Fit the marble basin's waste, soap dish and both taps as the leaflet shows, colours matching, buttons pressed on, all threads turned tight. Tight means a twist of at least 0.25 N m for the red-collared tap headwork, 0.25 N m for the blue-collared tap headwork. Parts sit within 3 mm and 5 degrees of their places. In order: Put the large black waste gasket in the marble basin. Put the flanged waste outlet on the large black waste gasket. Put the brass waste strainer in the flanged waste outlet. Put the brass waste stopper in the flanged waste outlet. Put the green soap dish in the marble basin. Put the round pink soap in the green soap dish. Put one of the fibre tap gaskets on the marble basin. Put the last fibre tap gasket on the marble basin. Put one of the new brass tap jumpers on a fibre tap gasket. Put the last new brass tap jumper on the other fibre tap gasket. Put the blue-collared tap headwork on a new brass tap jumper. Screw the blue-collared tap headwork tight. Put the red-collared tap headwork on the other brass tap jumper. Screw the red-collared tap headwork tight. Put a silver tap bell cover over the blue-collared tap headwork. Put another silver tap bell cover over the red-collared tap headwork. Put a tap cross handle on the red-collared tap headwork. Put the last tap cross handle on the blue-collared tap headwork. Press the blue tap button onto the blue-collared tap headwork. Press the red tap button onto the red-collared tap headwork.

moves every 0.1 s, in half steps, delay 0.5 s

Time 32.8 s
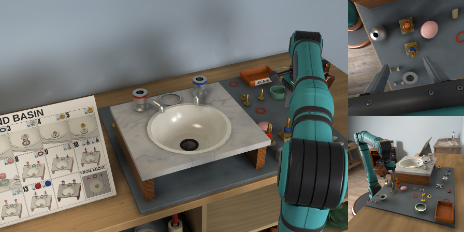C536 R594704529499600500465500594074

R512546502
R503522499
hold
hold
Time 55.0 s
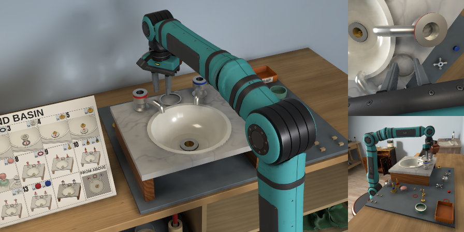C536 R484693549500600500409500542032

R410542491500456502500
R421554478500456502500
R430564473502454502500
R448574474502456502500
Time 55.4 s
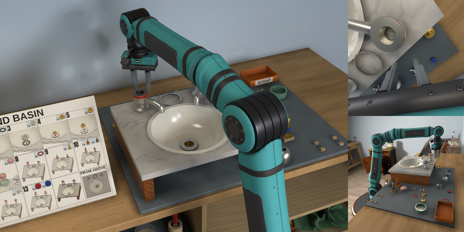C536 R466696558501600499401501516032

R462578480500458500500
R482574488500470500500
R493564494500480500500
R501540496
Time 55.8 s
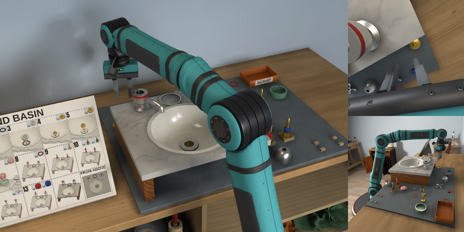C536 R451704557500600500401500489032

R503518499
hold
hold
hold
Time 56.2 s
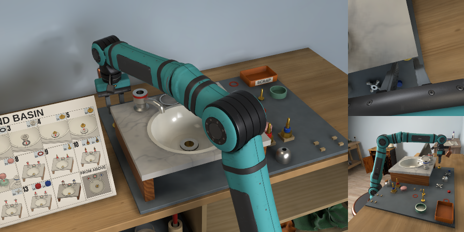C536 R444717554501600500406501467032

hold
hold
R503496499
hold
hold
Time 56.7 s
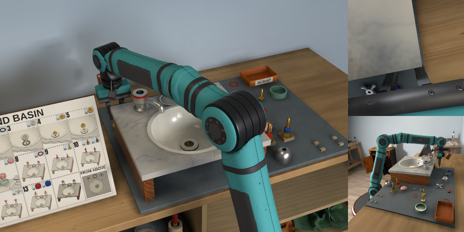C536 R444721554500600500406500465032

R503516499499500502500
R503536499
R503540499
R503526499
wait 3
R501496498500500500468
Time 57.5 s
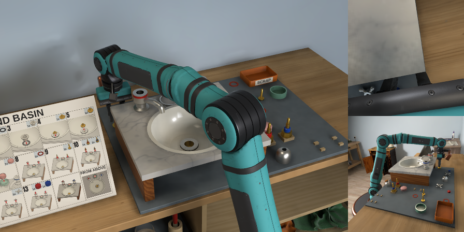C536 R444725554500600500406500465032

hold
hold
hold
hold
hold
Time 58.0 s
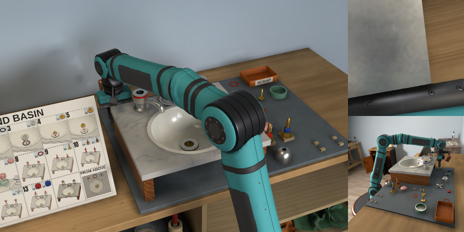C536 R444727554500600500406500465032

R504480500500504500500
R507458503500510500500
R517428511500522500500
R526408522500534500500
R536392532500542500500
R546386539500546500500
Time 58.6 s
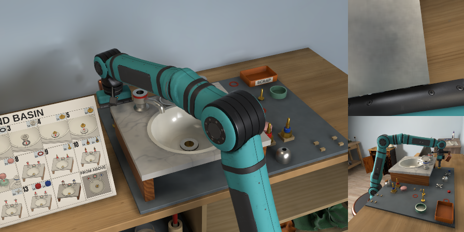C536 R444727554500600500406500465013

R554388539500546500500
R562394534502546500500
R573408522502546500500
R586422506500546500500
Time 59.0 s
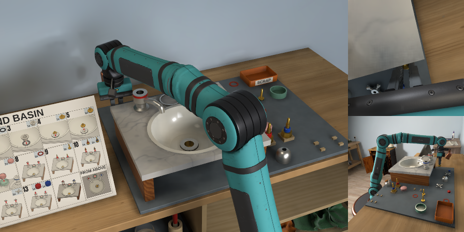C536 R446718556500600500403500475013

R601444487500546500500
R611460470500546500500
R618476452500546498500
R617488437499546498500
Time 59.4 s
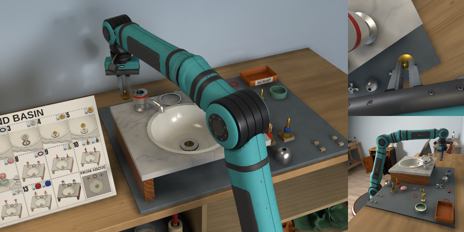C536 R454699562499600500400499502013

R609500422499544498500
R599506408500544500500
R586510394500544500500
R574512385500546500500
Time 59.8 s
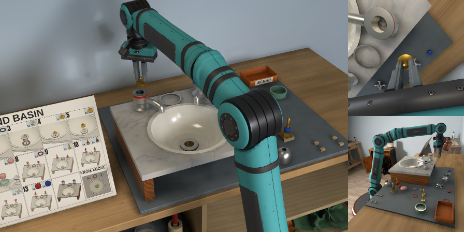C536 R470689562499600500404499529013

R563518379499546498500
R554526378499546498500
R547538387500544500500
R541552397500546500500
